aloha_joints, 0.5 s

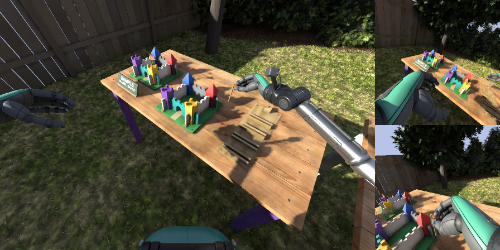R joints 34 47 -28 99 42 -32 66, 646 -206 192, 41 66 -63, 91 -37 21, 0, tips 18 45 122, 22 57 122, 4 53 120, -12 67 122, -28 69 110. L joints -14 43 44 124 95 -69 29, 418 328 279, 15 -81 -57, -98 -17 -2, 63, tips 15 -8 125, 21 -86 126, 5 -85 125, -13 -86 122, -28 -88 109. Torso joints 223. Base. Head 0 41. Camera 147 0 549, 64 0 -77, 0 -100 0
[-0.248, 0.745, 0.763, 2.156, 1.652, -1.198, 0.513, 0.65, 0.015, -0.008, 0.125, 0.021, -0.086, 0.126, 0.005, -0.085, 0.125, -0.013, -0.086, 0.122, -0.028, -0.088, 0.109, 0.590, 0.825, -0.480, 1.734, 0.726, -0.566, 1.151, 0.00, 0.018, 0.045, 0.122, 0.022, 0.057, 0.122, 0.004, 0.053, 0.120, -0.012, 0.067, 0.122, -0.028, 0.069, 0.110, 0.223, 0.000, 0.000, 0.000, -0.001, 0.723]

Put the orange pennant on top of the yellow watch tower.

[-0.249, 0.744, 0.762, 2.155, 1.651, -1.197, 0.511, 0.65, 0.015, -0.008, 0.125, 0.021, -0.086, 0.126, 0.005, -0.085, 0.125, -0.013, -0.086, 0.122, -0.028, -0.088, 0.109, 0.603, 0.490, -0.517, 1.929, 0.173, -0.969, 1.450, 0.00, 0.019, 0.068, 0.110, 0.020, 0.045, 0.117, 0.005, 0.045, 0.115, -0.012, 0.067, 0.122, -0.028, 0.068, 0.110, 0.224, 0.000, 0.000, 0.000, -0.001, 0.723]
